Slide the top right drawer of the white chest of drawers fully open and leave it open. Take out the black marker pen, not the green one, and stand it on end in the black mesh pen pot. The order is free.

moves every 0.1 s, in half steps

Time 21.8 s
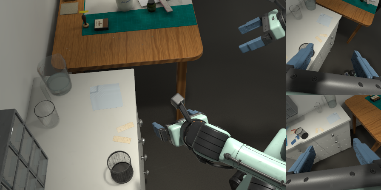C553 R565697449418557506516513598094e669663395 L506695371469568567592504539094e589661294

R500500500500500500472
R496506499
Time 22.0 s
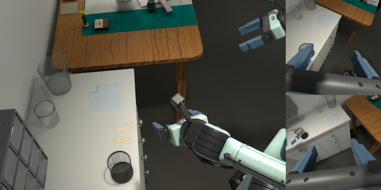C553 R565697449418557506516513598068e669663395 L506695371469568567592504539094e589661294

R490516499498498499500
R473536499497496497500
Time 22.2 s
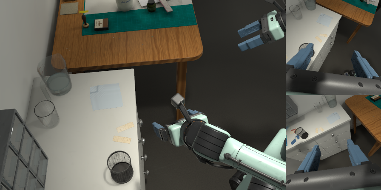C553 R564699449418557505516514598066e668663395 L506695371469568567592504539094e589661294

R456556500495494496500
R440576498493492496500
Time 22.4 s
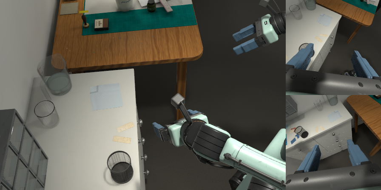C553 R560704449419558503514515598066e666661399 L506695371469568567592504540094e589661294

R430592497493490496500
R424602495491488495500
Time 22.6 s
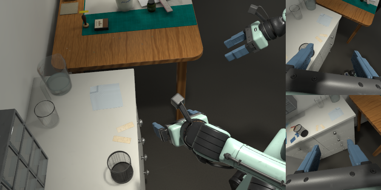C553 R554713449420559498511517598066e662660406 L506695371469568567592504540094e589661294

R420604496491488495500
R420606496491488493500
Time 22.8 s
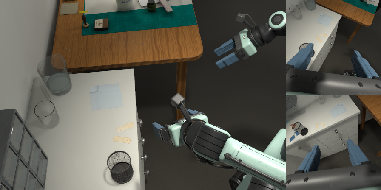C553 R547722449421561493507521598066e655659414 L506695371469568567592504540094e589661294

R420606496493488494500
R421606494493490494500
